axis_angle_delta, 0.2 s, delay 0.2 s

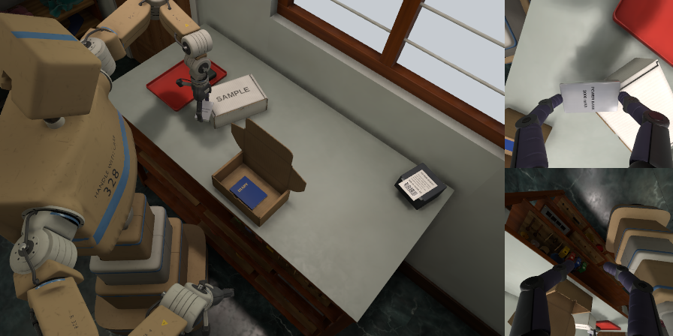R 344 -286 148, 14 31 -94, -99 0 -15, 45, tips 0 -31 146, 0 31 146. L 296 396 116, 0 1 -100, 20 98 1, 84, tips 0 53 146, 0 -47 147. Base. Camera 414 -542 1227, 4 52 -85, 100 -4 2

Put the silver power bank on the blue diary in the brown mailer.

right position: -0.1 0.0 0.0; rotation: 0.61 0.75 0.24 0.1; gripper: 4.5; thumb: 0.0 0.0 0.0; index: 0.0 0.0 0.0
left position: 0.4 -11.7 0.0; rotation: 0.01 0.05 1.00 30.3; gripper: 6.9; thumb: 0.0 -2.1 -0.1; index: 0.0 3.0 -0.4
base: 0.0 0.0 0.0
